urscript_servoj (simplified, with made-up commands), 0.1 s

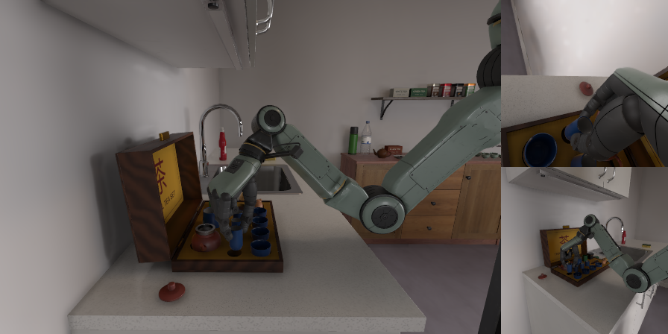R joints 5 33 101 29 -106 -35, 677 50 83, 0 0 -100, 71 70 0, 12, tips 20 35 148, 21 77 150, 8 54 76, -13 52 68. Torso joints 620. Base. Camera 628 582 354, 3 -97 -23, -100 -3 0
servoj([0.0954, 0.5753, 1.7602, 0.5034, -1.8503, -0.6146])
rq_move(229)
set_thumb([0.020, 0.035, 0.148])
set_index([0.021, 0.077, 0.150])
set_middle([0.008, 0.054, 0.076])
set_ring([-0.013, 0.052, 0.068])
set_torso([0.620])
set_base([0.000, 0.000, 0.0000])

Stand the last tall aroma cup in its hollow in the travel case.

servoj([0.0957, 0.5690, 1.7468, 0.5007, -1.8332, -0.6247])
rq_move(255)
set_thumb([0.021, 0.047, 0.145])
set_index([0.023, 0.065, 0.147])
set_middle([0.008, 0.053, 0.077])
set_ring([-0.013, 0.051, 0.068])
set_base([0.000, 0.000, -0.0001])
